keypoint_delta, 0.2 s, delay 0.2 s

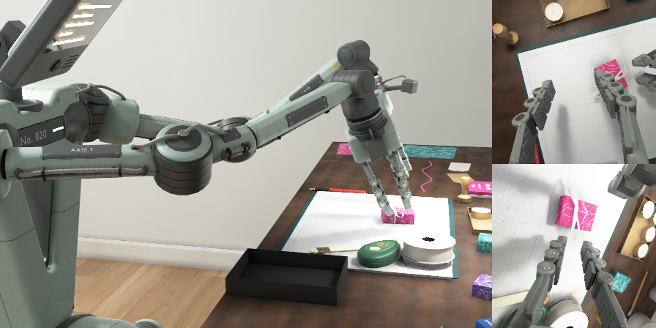R 268 360 1178, 37 91 19, 93 -36 -8, 23. L 305 325 1293, 38 91 -17, -31 -5 -95, 60. Camera 422, 0 24 97, 100 2 0

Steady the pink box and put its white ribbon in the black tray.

R508522506522493499479509502 L521508490478501494463516496
